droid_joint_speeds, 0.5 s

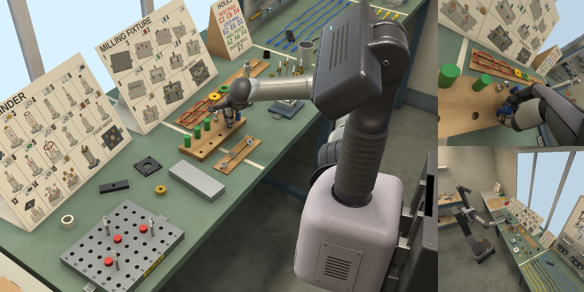R joints 144 90 24 97 -129 -67 79, 446 -511 883, 0 0 -100, 50 -87 0, 13, tips 13 26 105, 20 51 106, 5 53 106, -8 34 55. Torso joints 753. Base. Camera 54 645 1819, 26 -72 -65, -94 -34 -1

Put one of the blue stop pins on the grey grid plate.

[0.00, 0.00, 0.00, 0.00, 0.00, 0.00, 0.00, 1.00, 0.004, 0.034, -0.013, -0.004, -0.019, -0.007, 0.000, -0.016, -0.008, 0.000, 0.000, -0.006, 0.000, 0.000, 0.000, 0.000]
